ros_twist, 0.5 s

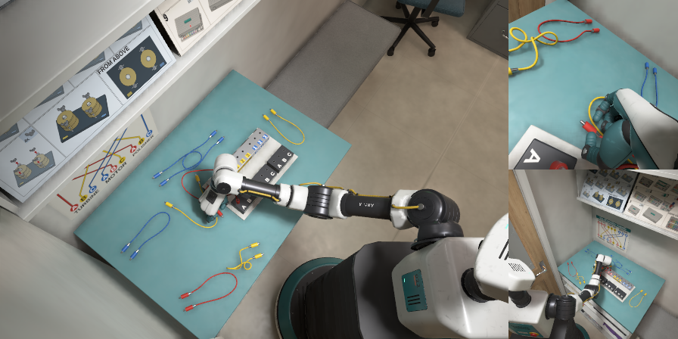R 557 -307 14, -17 -4 -99, 64 75 -14, 8, tips 18 30 106, 18 64 108, 6 43 74, -10 40 66, -22 39 60. Base. Camera 497 86 1272, -5 -41 -91, -100 0 5

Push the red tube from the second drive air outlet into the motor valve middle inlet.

twist: {linear: {x: 0.000, y: 0.001, z: -0.016}, angular: {x: 0.00, y: 0.00, z: 0.00}}
gripper: {position: 0.009}
thumb: {thumb_x: 0.000, thumb_y: 0.000, thumb_z: 0.000}
index: {index_x: 0.000, index_y: 0.000, index_z: 0.000}
middle: {middle_x: 0.000, middle_y: 0.000, middle_z: 0.000}
ring: {ring_x: 0.000, ring_y: 0.000, ring_z: 0.000}
little: {little_x: 0.000, little_y: 0.000, little_z: 0.000}
cmd_vel: {linear: {x: 0.000, y: 0.000}, angular: {z: 0.000}}
